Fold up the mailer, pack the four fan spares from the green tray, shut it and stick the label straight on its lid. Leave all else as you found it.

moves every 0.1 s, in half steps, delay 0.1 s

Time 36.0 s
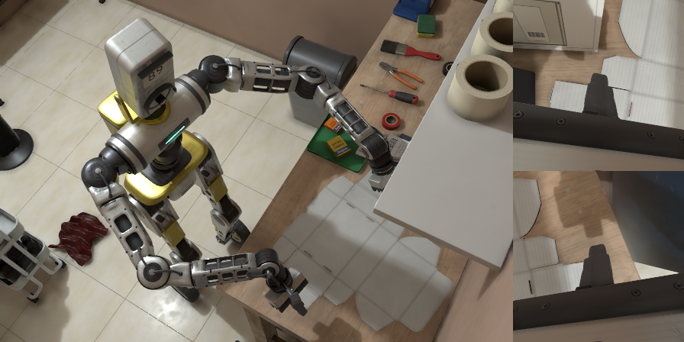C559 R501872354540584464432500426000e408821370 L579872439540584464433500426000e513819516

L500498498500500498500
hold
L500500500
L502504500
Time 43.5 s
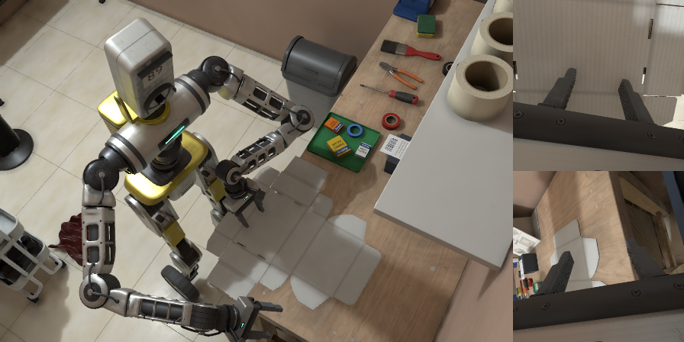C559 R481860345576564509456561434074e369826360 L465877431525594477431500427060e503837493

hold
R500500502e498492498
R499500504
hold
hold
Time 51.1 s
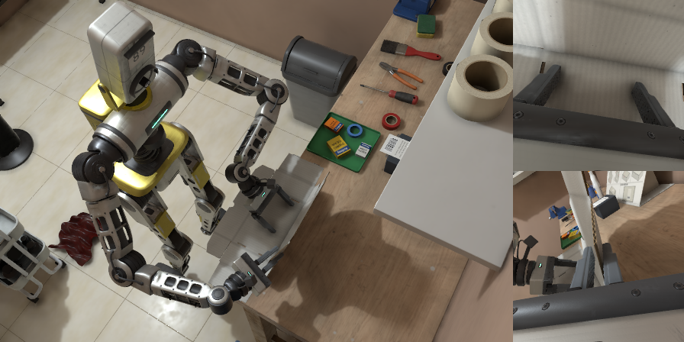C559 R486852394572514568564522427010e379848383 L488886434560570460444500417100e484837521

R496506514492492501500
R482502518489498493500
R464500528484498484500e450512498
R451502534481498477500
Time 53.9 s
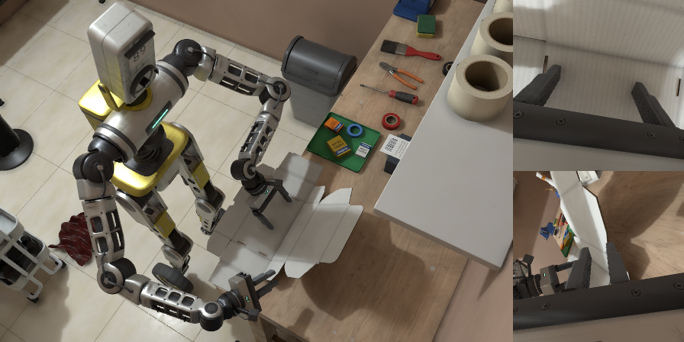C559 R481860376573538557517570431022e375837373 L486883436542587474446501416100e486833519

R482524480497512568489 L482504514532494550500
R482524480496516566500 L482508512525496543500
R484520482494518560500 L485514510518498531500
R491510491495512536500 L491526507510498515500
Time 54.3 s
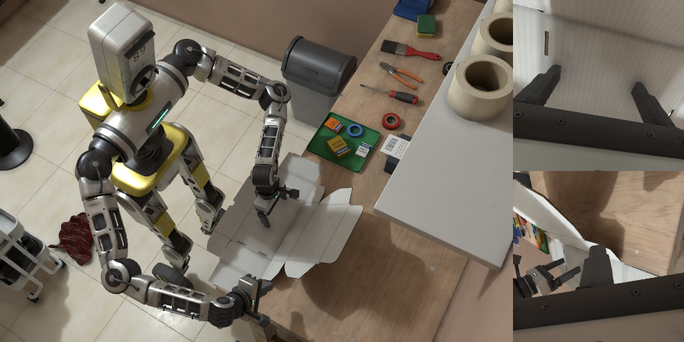C559 R477865372549571551474567431000e383826370 L482884439508600497449501414100e486831513

R496504498 L498532504
R498502500 L500520502
L500516502
L500516502
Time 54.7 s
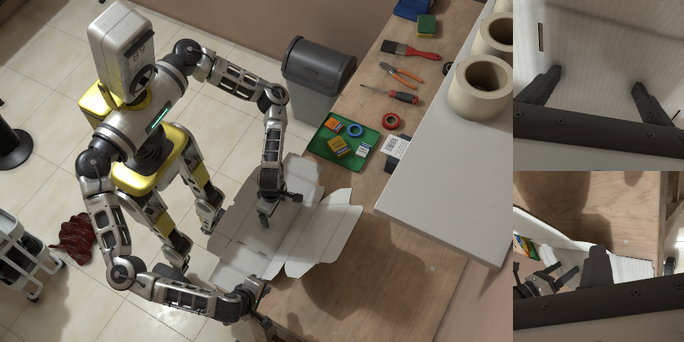C559 R476867371539579547460561431000e387823370 L481887440501600500450500414099e485832512

L500516502504500499500
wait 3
R502502498
R504504499
hold
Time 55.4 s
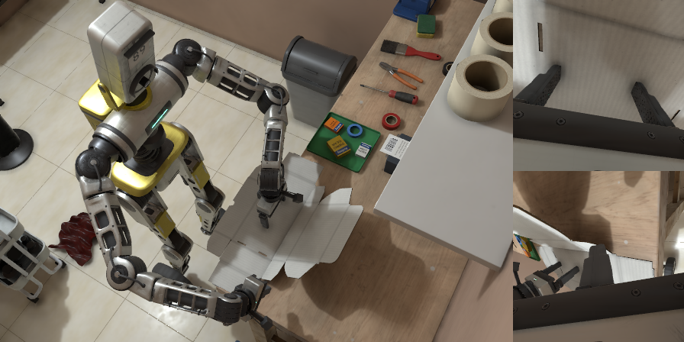C559 R476867371539579547460561431000e387823370 L481887440500600500449500414099e485832512

hold
hold
R503526504
R507552511
R508572515
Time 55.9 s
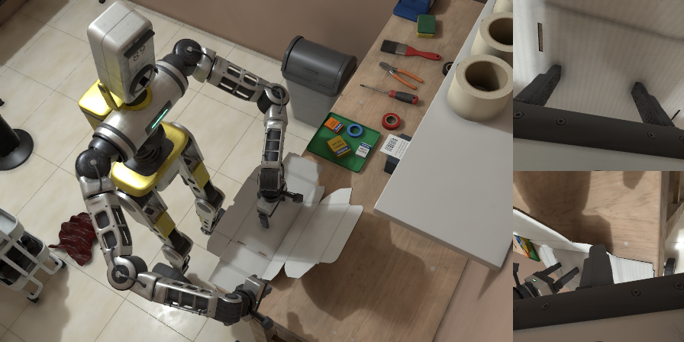C559 R477869371540579547460561431000e387824370 L481887440500600500449500414099e485832512

R510576515
R510560517
R511536522
R518516533
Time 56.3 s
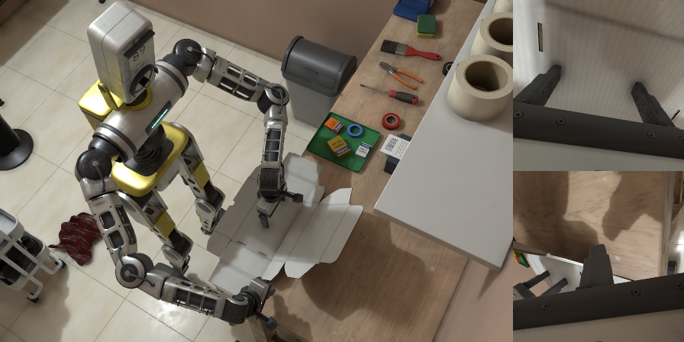C559 R478884375539579547460561431000e390831374 L481887440500600500449500414099e485832512

R523502543
R510486534e495492493
R489474525498502500500e470490482
R476464533495504495500e447492475
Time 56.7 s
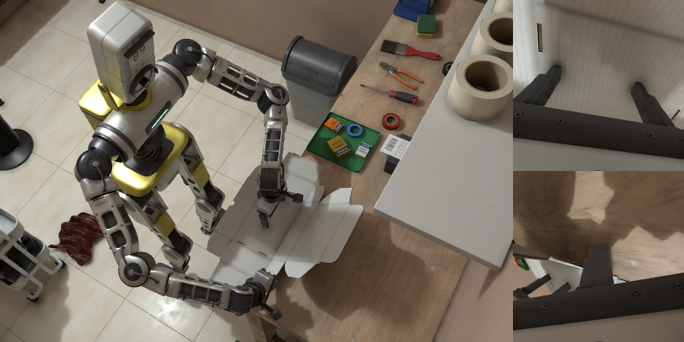C559 R481884382539579546460560431000e390831375 L481887440500600500449500414099e485832512

R469462540493506493500
R474466549491508493500
R487472557491508493500
R504484563491508493500
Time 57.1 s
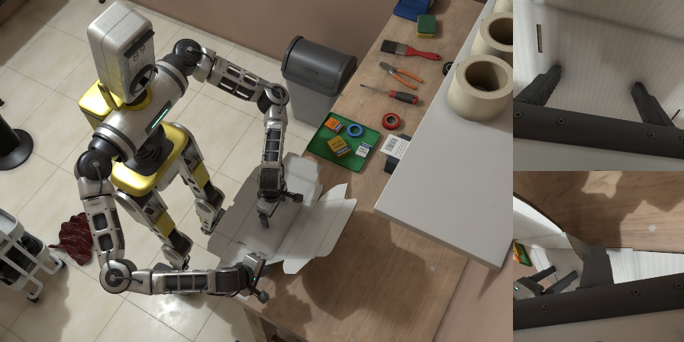C559 R475876390545580540459558430000e379829370 L481887440500600500449500414099e485832512

R520496565491508493500
R533514559491508493500
R541526545491508493500
R540532531493504495500
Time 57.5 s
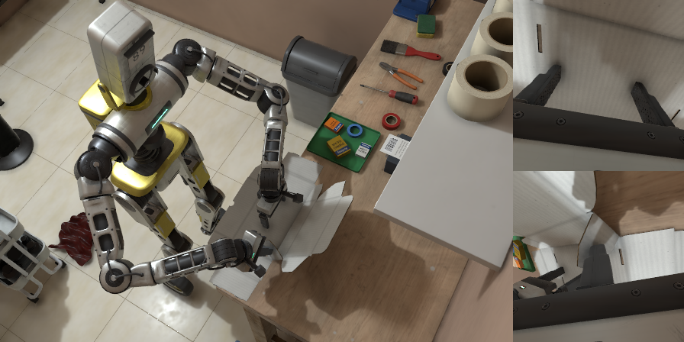C559 R479875404552580530458555428000e380831371 L481887440500600500449500414099e485832512

R534526516496502498500
R518492502
R503454494
R495428489
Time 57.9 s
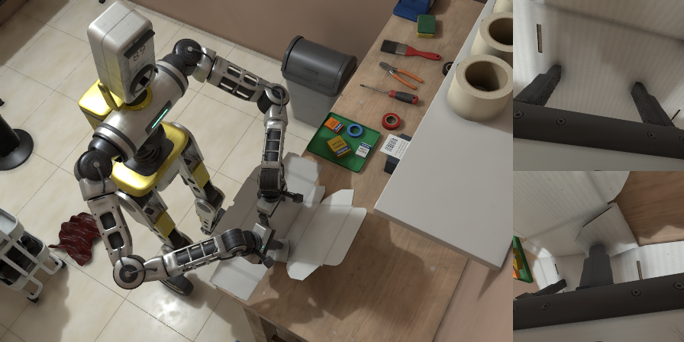C559 R485878409555580526457553427000e386834374 L481887440500600500449500414099e485832512

R489424491
R476448501496500503500e492470483
R460482513491500509500e488478486
R436510528484498514500e483490490
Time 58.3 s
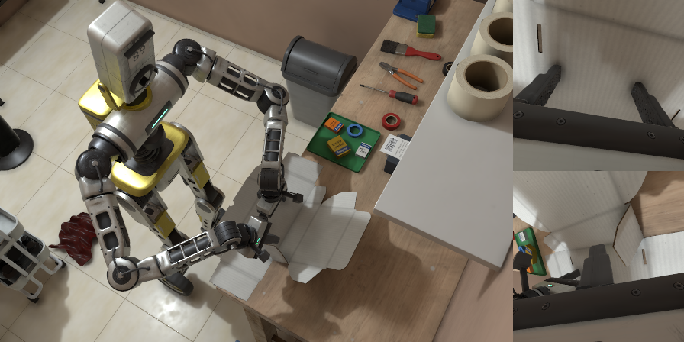C559 R482864408554580524457552426000e385827371 L481887440500600500449500414099e485832512

R414526541482498518500e481498494
R405534550479498520500e486504498
R401538552479498522500e494508501
R398538554479498522500e503512506
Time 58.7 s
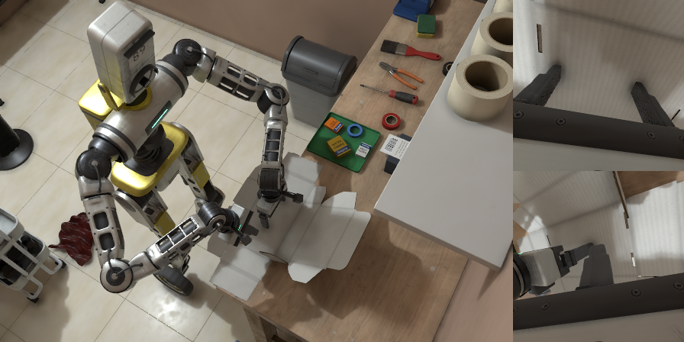C559 R465868416544589513452536420000e381826369 L481887440500600500449500414099e485832512

R396538553479498524500e513518512
R398536554479498524500e524524519
R401534550479498524500e529530524
R418528542483498520500e529530526
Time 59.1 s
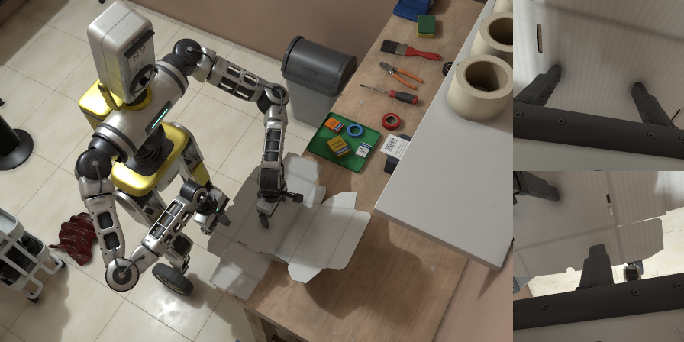C559 R442876428529596498449514415000e383830372 L481887440500600500449500414099e485832512

R440522531488498515500e524524521
R468512516
R491504505
hold
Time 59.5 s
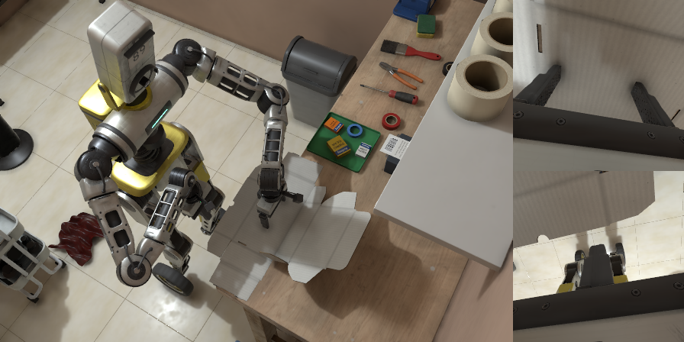C559 R428880435519598490450500414000e387835376 L481887440500600500449500414099e485832512

hold
R511524495488500482500
R519546492477500463500
R521554493474498452500
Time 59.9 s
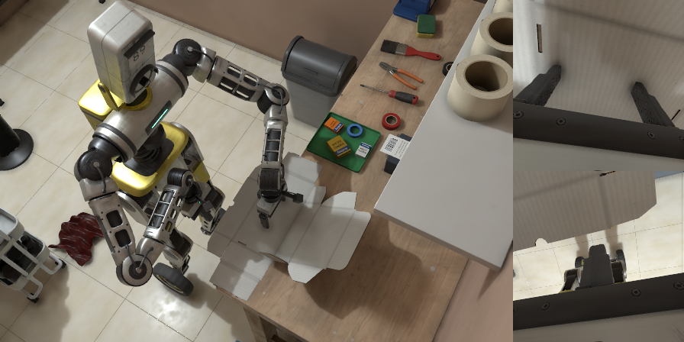C559 R429884435527595483450500414000e387836377 L481887440500600500449500414099e485832512

R523550493474498452500
R528532487482498467500
R532514484492498485500e504496499
R526492485
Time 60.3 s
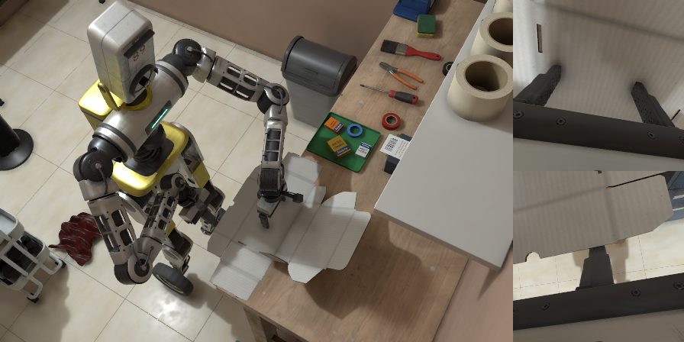C559 R435892432552580470451500413000e384843380 L481887440500600500449500414099e485832512

R519472490500500498500
R515452492502500496500
R517438490507500495500
R526438485512500498500e499462474
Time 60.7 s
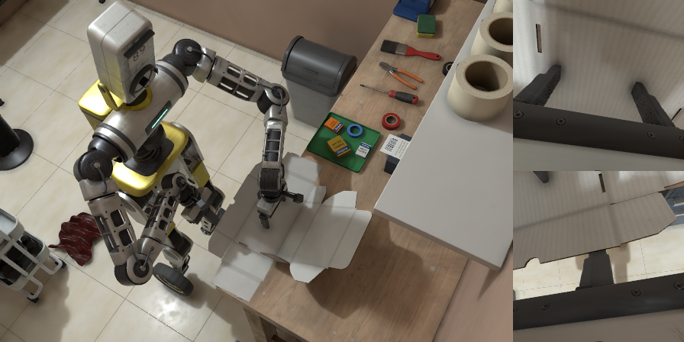C559 R438885431554579471451502413000e386840378 L481887440501600500450500413100e485832512

R535444480518500498500e492454469
R543456475520500499500e480454465
R550468470522498501500
R557482467520498503500
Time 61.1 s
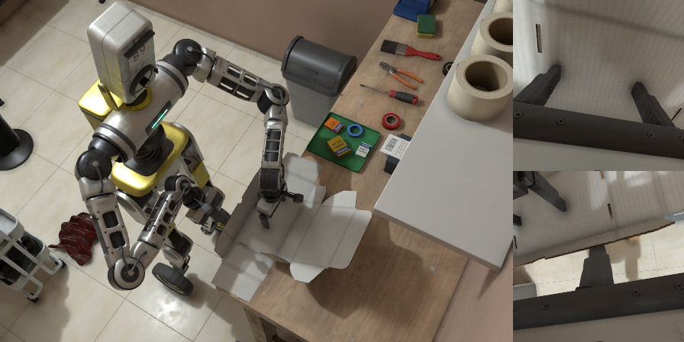C559 R445875427554582482451514414000e384832372 L481887440501600500450500413100e485832512

R559496467516498502500
R554510469512498503500
R544514473505498505500
R509502491500500500500
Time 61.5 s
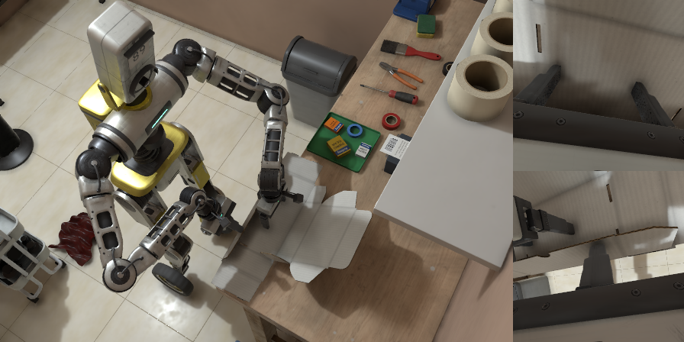C559 R456876420551585493452522415000e381826369 L481887440501600500450500413100e485832512

R473488509495502495500
R454490514494502499500e490500497
R452498514497500508500e496496498
R457514509502498529500e510492499
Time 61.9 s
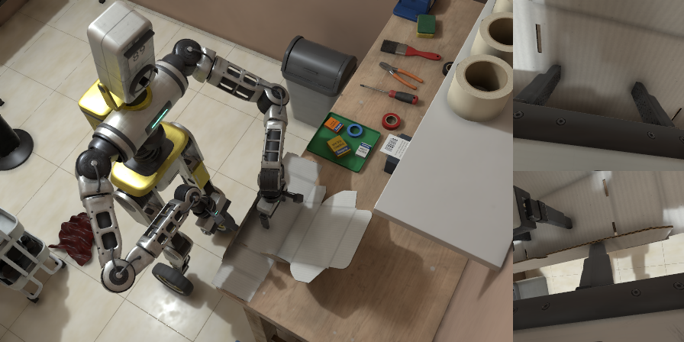C559 R450874422552585490452519415000e380826369 L481887440501600500450500413100e485832512

R457528505508496549500e526486503
R459530503511494558500
R460528501511494558500
R463522491508496545500
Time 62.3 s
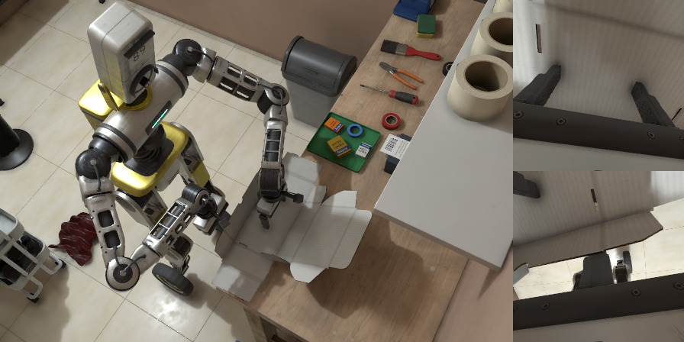C559 R441879423519598496450507414000e384824369 L481887440501600500450500413100e485832512

R467512478506498529500
R468506464
R473504458499500504500
R485502472
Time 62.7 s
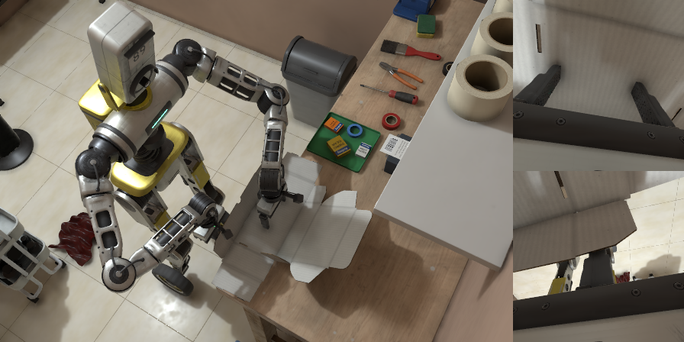C559 R433882417501600500450500413000e382823368 L481887440501600500450500413100e485832512

R497500490
hold
hold
R512496485502496498500
R526490471506494497500
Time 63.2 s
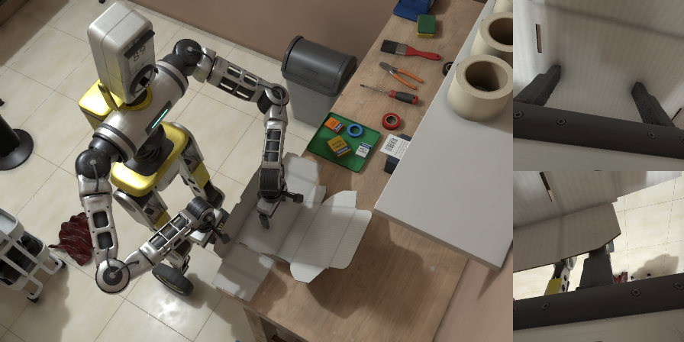C559 R432882415500600500450500413000e379822367 L481887440501600500450500413100e485832512

R539482467517498492500
R552476468526500485500
R562476486533500482500
R566482506535500480500
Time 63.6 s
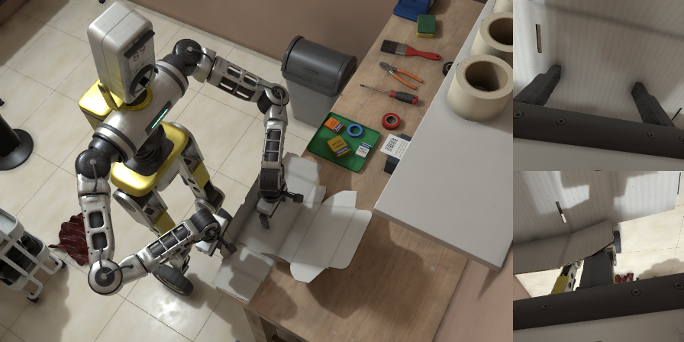C559 R440878409506599512453514413000e375820365 L481887440501600500450500413100e485832512

R563490530535500480500
R554498547531500482500
R535510557519500490500e521520511
R516518561e525516511
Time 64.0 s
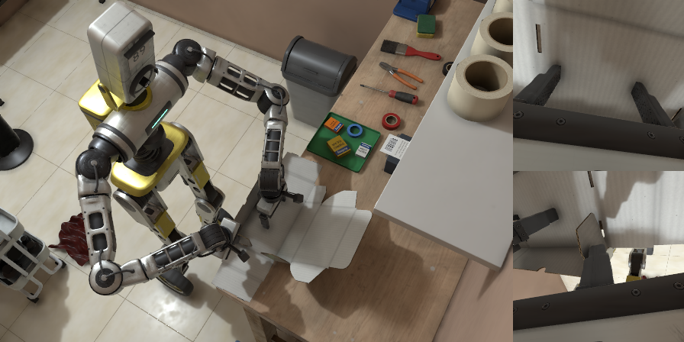C559 R453875414519591536457541420000e376823367 L481887440501600500450500413100e485832512

R501522553500500498500e517516510
R491516541e503512504
R492488519
R494456499
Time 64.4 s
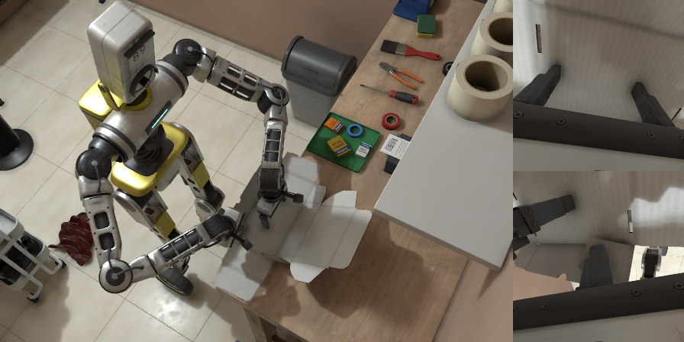C559 R454879426522589539458545421000e380826369 L481887440501600500450500413100e485832512

R494432487
R488422482
R479436473
R471458462
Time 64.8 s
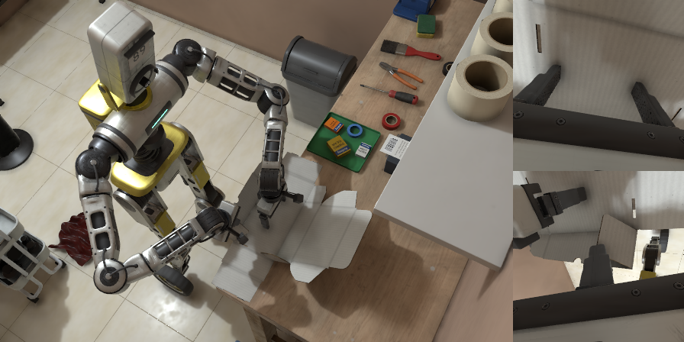C559 R452865424522590539458545421000e378821366 L481887440501600500450500413100e485832512

R461482455
R458500452500500498500
R467520459491502477500
R481536471480504455500
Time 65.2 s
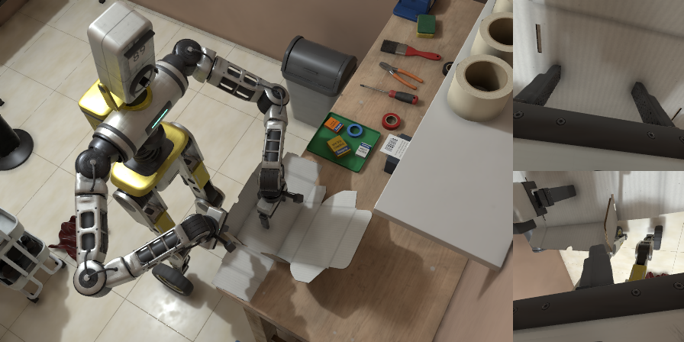C559 R444860415522589539458545421000e366816364 L481887440501600500450500413100e485832512

R489544478474504448500
R492546481474504450500
R492544485475506457500
R491538489477506463500
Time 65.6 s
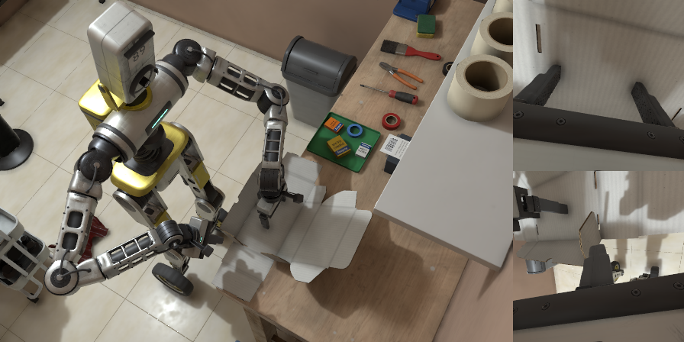C559 R441869409555581522472543414000e347816365 L481887440501600500450500413100e485832512

R493534489476504465500e460520517
R494534487476504465500e461532523
R494534487476506467500e462544529
R493526491479506473500e468540528
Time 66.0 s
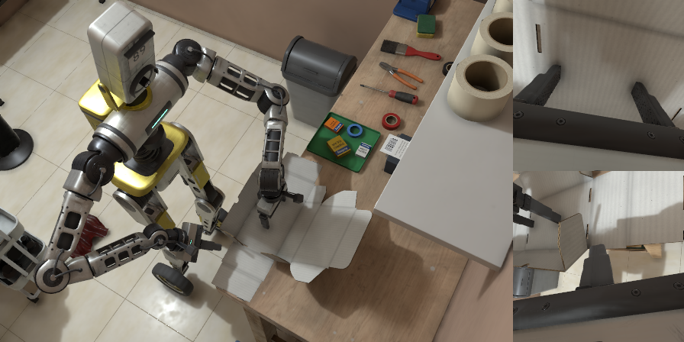C559 R439877407576565507479534408000e337820369 L481887440501600500450500413100e485832512

R497512496e484522516
hold
hold
hold
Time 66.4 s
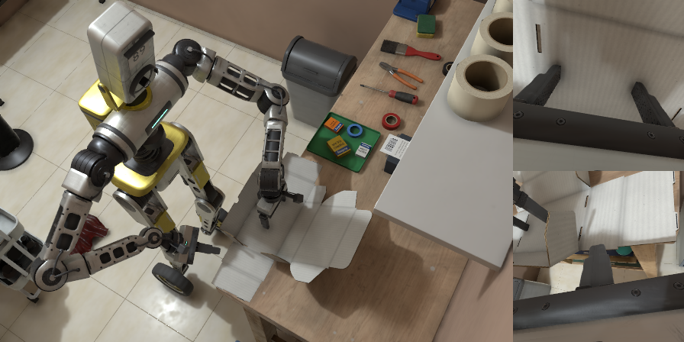C559 R438880406583556500481528406000e333825373 L481887440501600500450500413100e485832512

R500528500
R500556498
R502566498
R506562497
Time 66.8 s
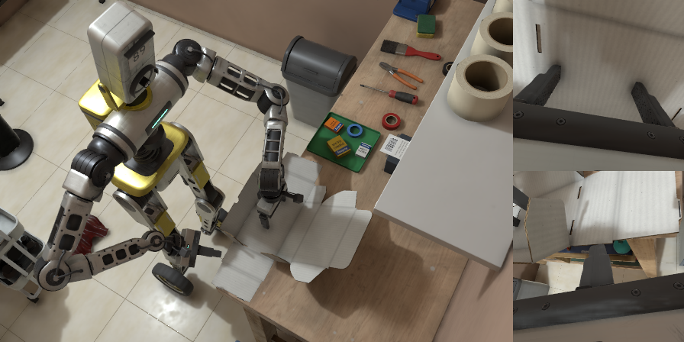C559 R438888406583556500481528406000e333829375 L481887440501600500450500413100e485832512

R519540494
R530514488
R528492485
R518478486
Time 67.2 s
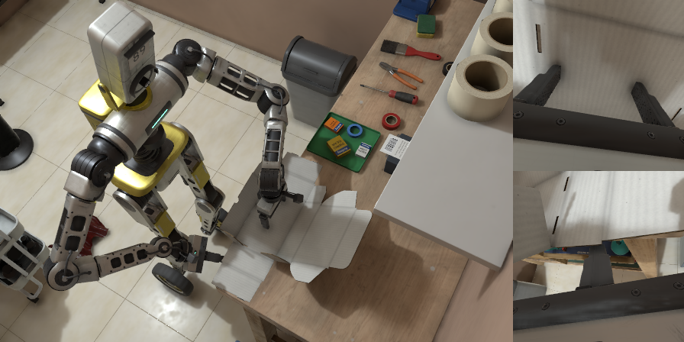C559 R443895404583556500481528406000e336836377 L481887440501600500450500413100e485832512

R505462489
R501450490
R507446495502498502500
R516446502503498504500
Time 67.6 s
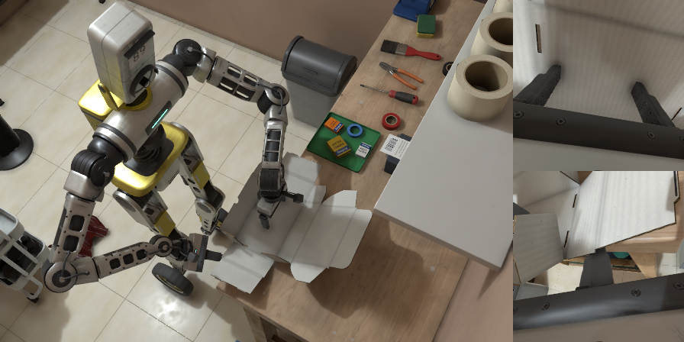C559 R444887402582557500481528406000e337831374 L481887439501600500450500413100e485832512

R527450511507496507500
R534456520511494511500
R537464525512492514500
R541470527512490516500e557494483
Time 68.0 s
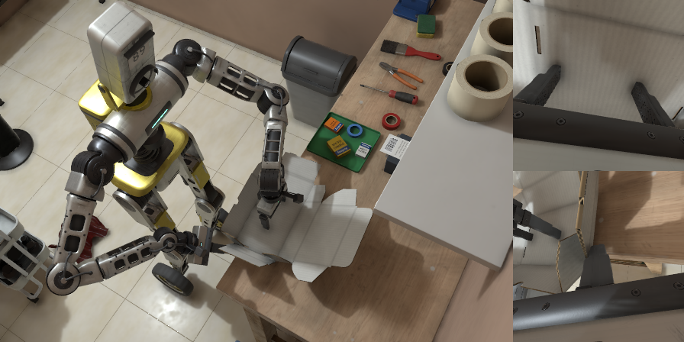C559 R449877406578563507482533407000e343827370 L481887439501600500451500413100e485832512

R543480528516490518500e565494484
R537486525518488518500
R521468513511492511500
R504446497
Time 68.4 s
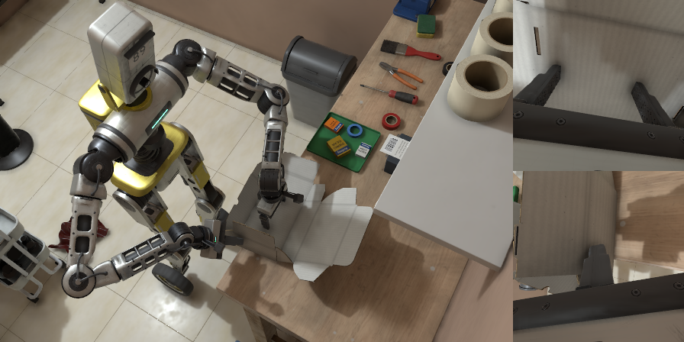C559 R457872410568571519484540410000e355825367 L481887439501600500451500413100e485832512

R491430477
R483418460502500500500
R477414447
R475418440 L497512506504502501490
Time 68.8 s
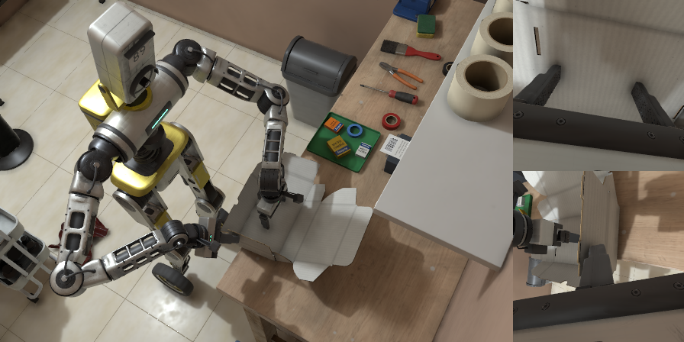C559 R454856404568571520484541410000e352817364 L481887439501600500450500413100e485832512

R483440456500500502500 L497488506
R498464482499500508510 L497458506504500499479
R520486515497502520509 L502416500
R541502545494506533505 L504398501502502498486e519450492
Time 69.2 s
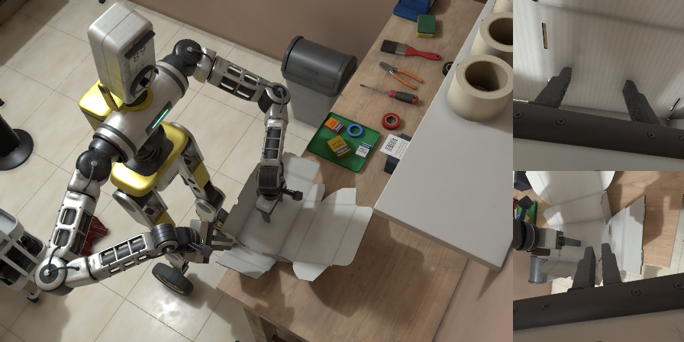C559 R452844397564574520482540410010e346809364 L481881440501600501450501413073e485831512

R556512566488510543500e669512499 L511412505500502500500
R561512572488512547521 L523436513496500501489
R554520569488510547500 L540464521487498506500
R540532564488510543539 L557484529477496509487
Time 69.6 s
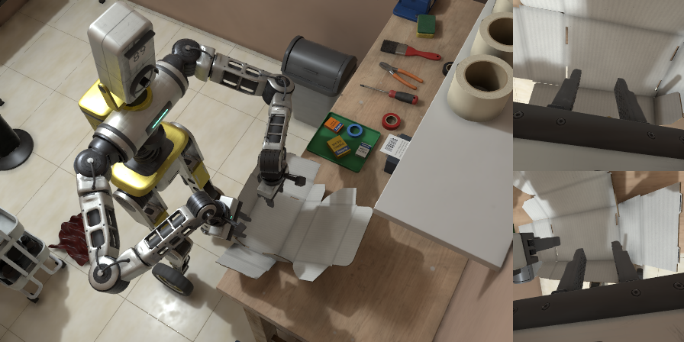C559 R464846411538592510465524410037e380812365 L484863442500600499450499414048e489822512

R527544554489508541500 L576502538468496512500
R516554546489508539534 L589510544464498514486
R511566538492508531500 L597514549462496513500
R508576529495506524500 L599514549462496513488
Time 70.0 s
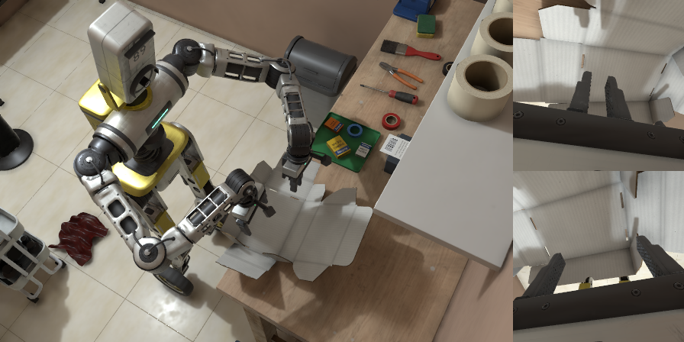C559 R469857423508600501454504411100e407812377 L502864451491596474453473416021e491824531

R504592517496502514500 L599512549464496514500
R501606506e502542516 L595510548466496514492
R500596500 L580510540470498510500
R500574500 L561508530477498507500
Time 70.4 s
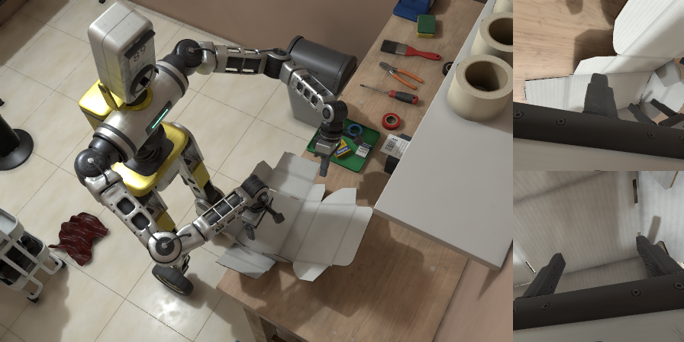C559 R470878426499600498453498412100e412820384 L523866462482584449460447425000e488827545

R500554500 L532504516487498504500
R500540500 L509502505
R500522500500500500500
hold
